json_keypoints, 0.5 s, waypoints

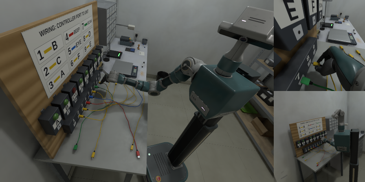R 531 -558 864, 52 -23 -82, -41 -91 0, 3, tips 15 33 124, 16 57 126, 7 45 63, -10 43 56, -22 41 51. Base. Camera 610 337 1562, -32 -69 -65, -94 30 15
{"arm": {"points": [468.4, -529.7, 962.6, 535.9, -547.3, 864.3, 526.7, -568.0, 864.3], "thumb": [15.3, 33.3, 124.1], "index": [15.8, 56.9, 125.7], "middle": [6.6, 44.9, 63.2], "ring": [-10.4, 43.1, 56.1], "little": [-22.0, 41.4, 51.2]}, "base": [0.0, 0.0, 0.000]}

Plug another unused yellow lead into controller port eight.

{"arm": {"points": [479.8, -533.6, 963.6, 546.8, -552.4, 865.3, 538.7, -570.7, 865.3], "thumb": [16.5, 47.4, 119.6], "index": [17.9, 42.5, 120.4], "middle": [6.5, 45.0, 63.1], "ring": [-10.8, 42.6, 55.5], "little": [-21.4, 40.8, 51.2]}}
